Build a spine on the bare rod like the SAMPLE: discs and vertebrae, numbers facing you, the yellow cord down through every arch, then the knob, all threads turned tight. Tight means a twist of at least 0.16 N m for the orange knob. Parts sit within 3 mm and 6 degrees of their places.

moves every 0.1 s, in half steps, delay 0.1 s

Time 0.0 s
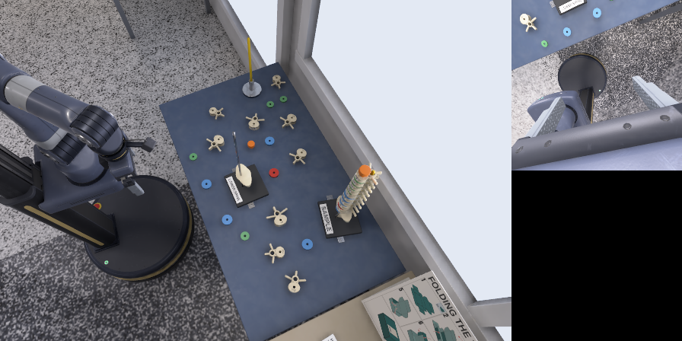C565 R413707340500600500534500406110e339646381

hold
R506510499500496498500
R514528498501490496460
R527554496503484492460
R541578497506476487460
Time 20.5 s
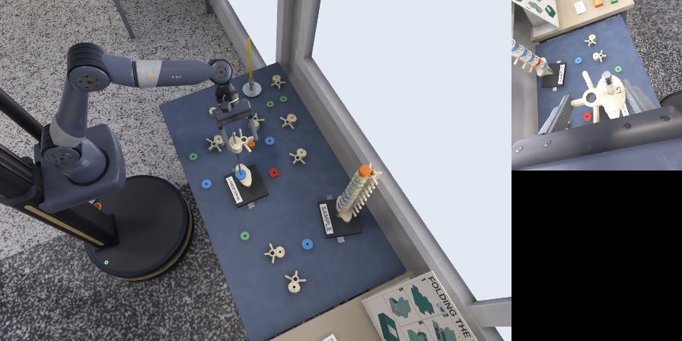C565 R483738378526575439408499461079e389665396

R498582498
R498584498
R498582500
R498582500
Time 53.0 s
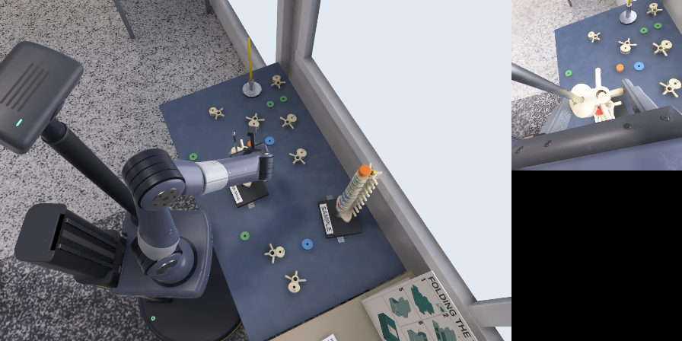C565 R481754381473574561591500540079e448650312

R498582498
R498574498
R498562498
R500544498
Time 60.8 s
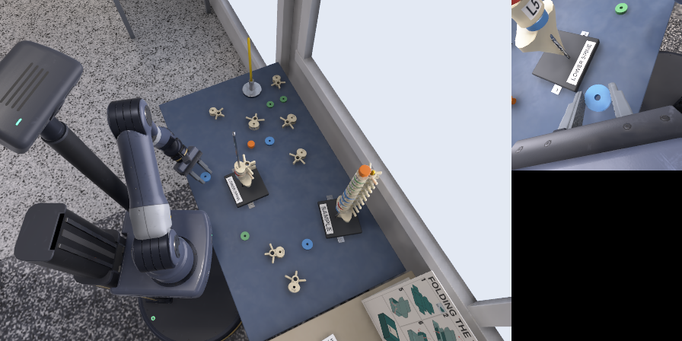C565 R443803380557575466449500414039e414681367

R522388500
R522390500498498500500
R524392500
R524390502
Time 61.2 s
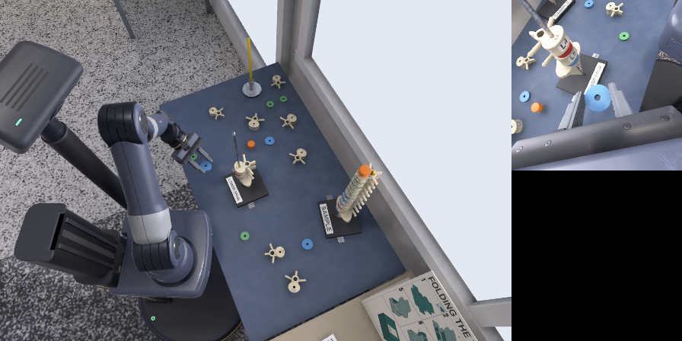C565 R447779380557575466450499413039e418665352

R524390502
R524392500
R527390498
R529392499
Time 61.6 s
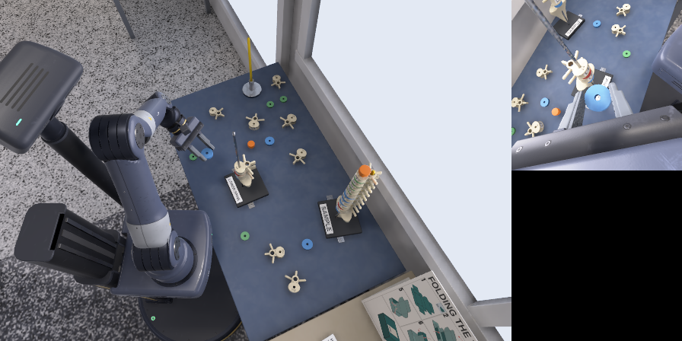C565 R452755381557575466450499413039e422655337

R529392499
R533392497
R539396494
R550402490
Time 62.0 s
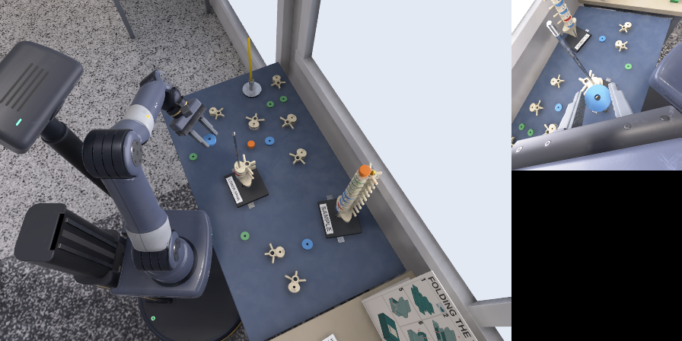C565 R459732381557575466450499413039e424650324

R559410485
R566432482500502498500
R564454480
R551478484
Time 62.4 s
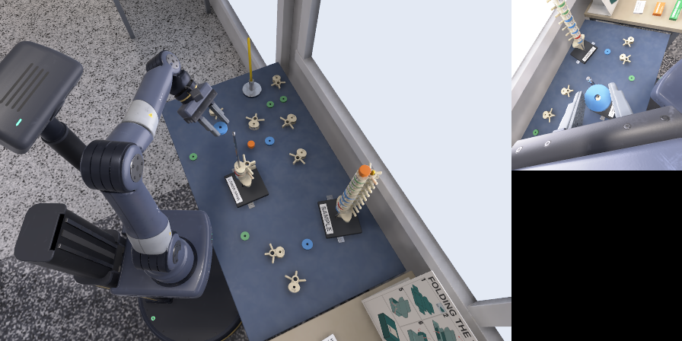C565 R471713379557575466450499414039e426648317

R532498489
R515504492
hold
hold
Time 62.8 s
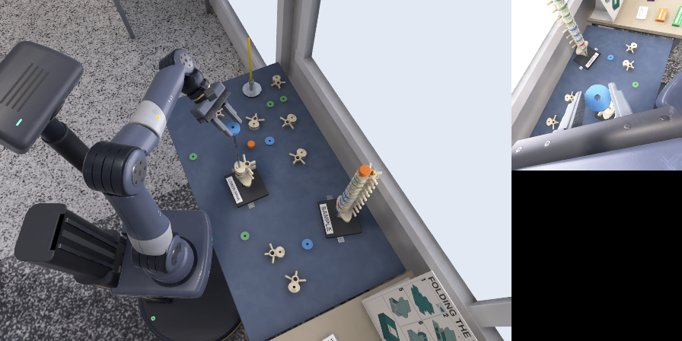C565 R479711377558574466450499414039e428648316

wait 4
R498498498
hold
hold
hold
R500510498
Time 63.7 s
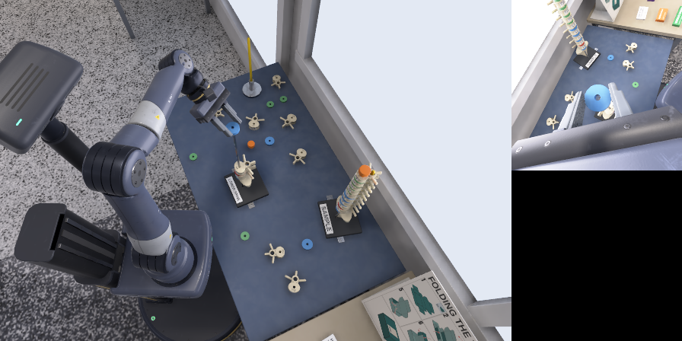C565 R478711377558574466450500414039e428648316

R501520496
R501524496
R499524496
R498536498
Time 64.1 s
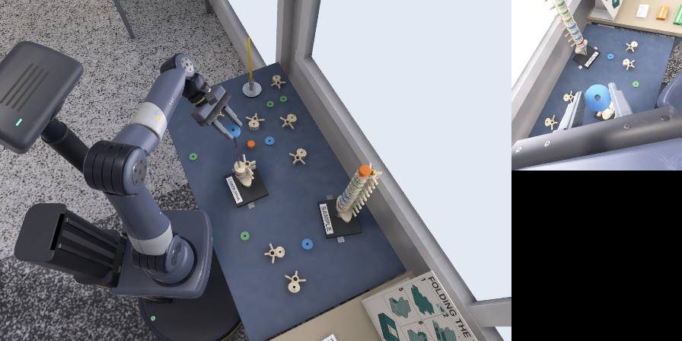C565 R478715376558574466450499414039e428648316

R500552498
R500568498
R500576498
R500578498
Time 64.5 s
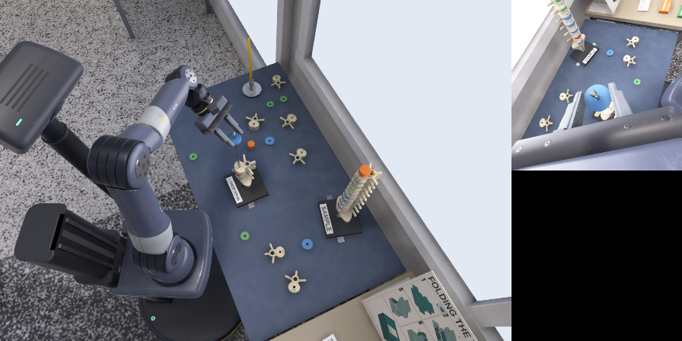C565 R478727376558574466449499414039e428649320

R498580498
R498578498
R500578498
R500578498
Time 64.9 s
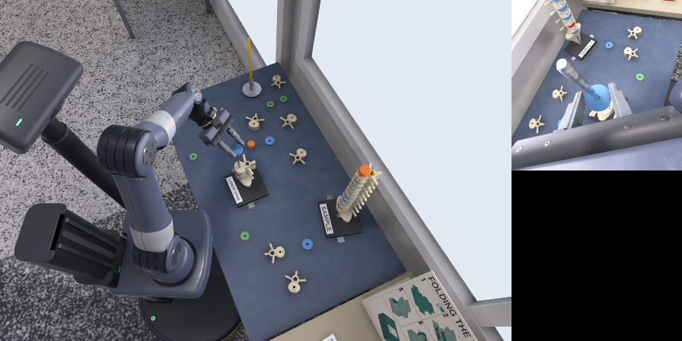C565 R478745376558574466449499414039e430652328

R500578498
R500578498
R498574498
R498564498
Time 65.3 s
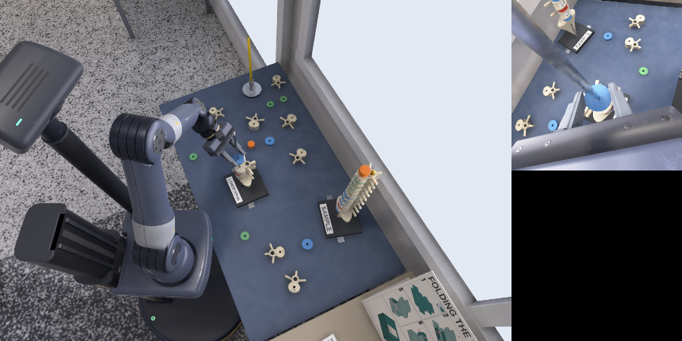C565 R478762376558574465449499414039e432657338

R500554498
R500538498
R500524498
R500512498
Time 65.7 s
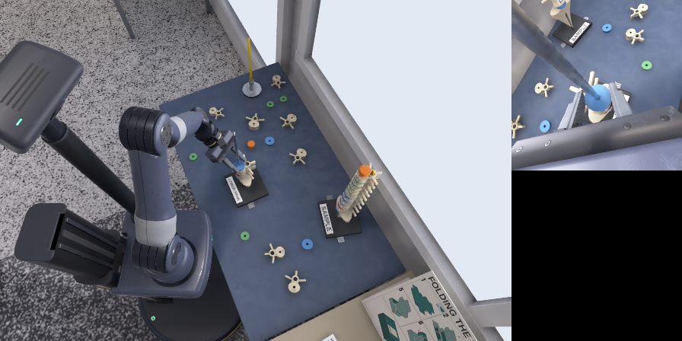C565 R478773376558574466449499414039e434661345

R500504498
hold
hold
R500500498500500500515
hold
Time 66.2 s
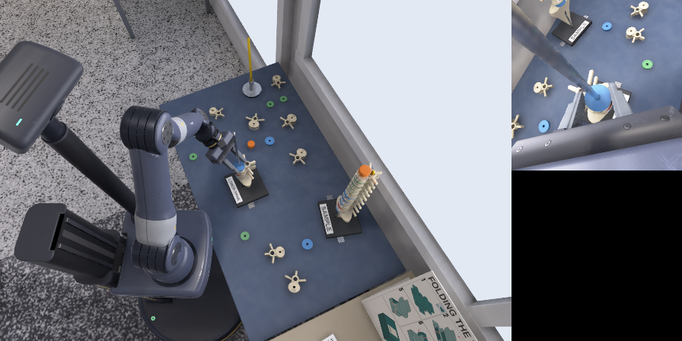C565 R478774376558574466449500414039e434662346

hold
hold
hold
hold
R496488501
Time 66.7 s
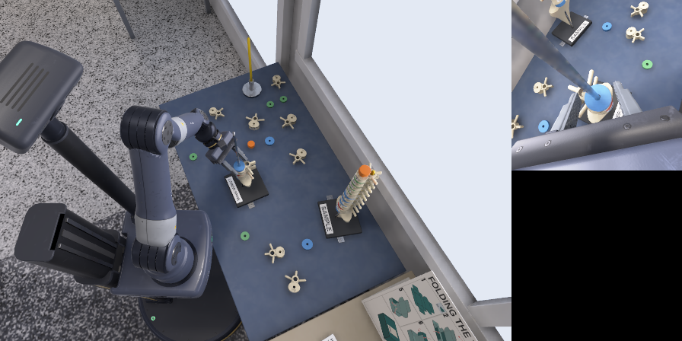C565 R478774376558574466449499414054e434662347

R487472506
R465462500502494502500
R440460484505480509500
R443466452508472513500
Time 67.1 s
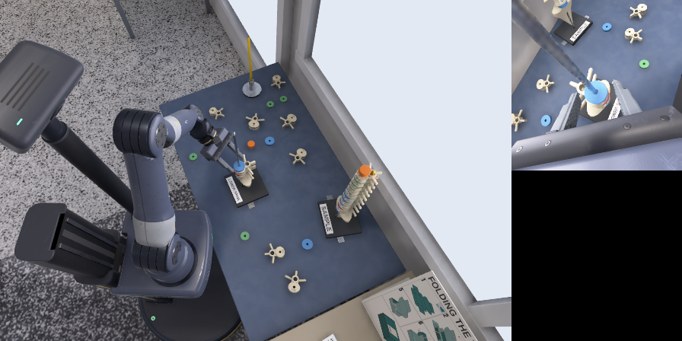C565 R473768377558575469453500412054e432659343

R469480418507470517500
R506492402507476519500
R538496403505484517500
R562498415504492515500
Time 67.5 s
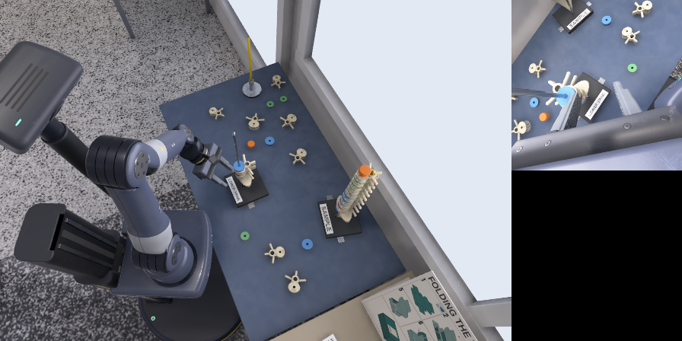C565 R469764360552584484471500404054e428649320

R579500428504496515500
R592500446504500513500
R601500464502504511500
R609502479502508511500
